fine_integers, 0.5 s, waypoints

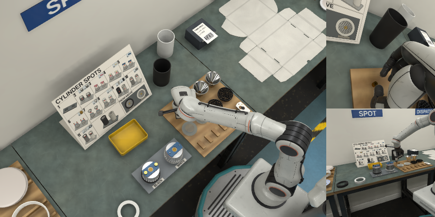R 624 9 26, -1 0 -100, 72 -69 0, 12, tips 24 43 155, 24 90 157, 9 62 105, -14 57 94, -31 55 84. Base. Camera 214 678 1566, 26 -36 -89, -76 -65 4
62416,949,2569,-28875,-12370,98,1167,2416,4313,15489,2446,9038,15705,900,6183,10539,-1379,5683,9406,-3060,5533,8426,0,0,0

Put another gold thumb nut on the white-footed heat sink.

62478,988,-363,-28882,-12358,79,1172,2426,4307,15481,2415,8992,15696,877,6226,10522,-1383,5693,9417,-2998,5571,8411,-4,-26,0
